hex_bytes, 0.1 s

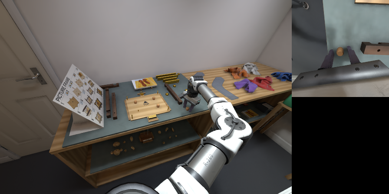R 301 562 554, 1 100 -1, -53 1 85, 42. Base. Camera 1431, 0 64 77, 100 0 0

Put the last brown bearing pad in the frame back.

800800800800800800FAF800800800
